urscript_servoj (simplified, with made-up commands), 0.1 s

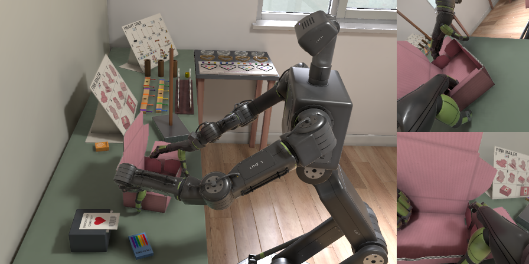R joints 39 24 -65 108 1 -80 102, 508 -30 829, 28 37 -89, 89 -44 10, 96, tips 15 -37 106, 21 132 106, 4 130 108, -12 131 105, -30 125 84. L joints 59 24 -56 49 94 -78 -87, 566 159 798, 6 -2 -100, 14 99 -1, 32, tips 15 -23 124, 21 -70 126, 4 -71 125, -12 -71 121, -27 -73 109. Torso joints 409. Base. Camera 263 1307 1755, 9 -87 -49, -99 -12 4
right: servoj([0.6848, 0.4202, -1.1332, 1.8768, 0.0213, -1.3970, 1.7806])
right: rq_move(0)
right: set_thumb([0.015, -0.037, 0.106])
right: set_index([0.021, 0.132, 0.106])
right: set_middle([0.004, 0.130, 0.108])
right: set_ring([-0.012, 0.131, 0.105])
right: set_little([-0.030, 0.125, 0.084])
left: servoj([1.0334, 0.4266, -0.9725, 0.8520, 1.6385, -1.3598, -1.5271])
left: rq_move(170)
left: set_thumb([0.015, -0.023, 0.124])
left: set_index([0.021, -0.070, 0.126])
left: set_middle([0.004, -0.071, 0.125])
left: set_ring([-0.012, -0.071, 0.121])
left: set_little([-0.027, -0.073, 0.109])
set_torso([0.409])
set_base([0.000, 0.000, 0.0000])

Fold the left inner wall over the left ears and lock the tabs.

right: servoj([0.6797, 0.3653, -1.1328, 1.8278, 0.0089, -1.4601, 1.8125])
right: set_index([0.015, 0.117, 0.114])
right: set_ring([-0.012, 0.130, 0.105])
left: servoj([1.0287, 0.4215, -0.9797, 0.8433, 1.6287, -1.3540, -1.5330])
left: rq_move(166)
left: set_thumb([0.015, -0.024, 0.124])
left: set_index([0.022, -0.073, 0.126])
left: set_middle([0.004, -0.070, 0.125])
left: set_ring([-0.012, -0.070, 0.122])
set_base([0.000, 0.000, 0.0001])
